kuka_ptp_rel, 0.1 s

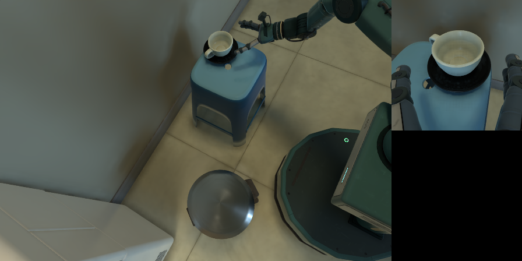R joints 67 -36 79 79 120 56 -70, 617 -243 556, 88 31 -36, 33 -95 0, 106, tips 0 -64 122, 10 63 123, -10 63 123. Torso joints 407. Camera 349 351 1357, 27 -23 -93, -86 -50 -12

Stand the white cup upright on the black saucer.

PTP_REL {A1 1.21, A2 -0.63, A3 -2.59, A4 2.93, A5 -0.43, A6 0.33, A7 -0.22}
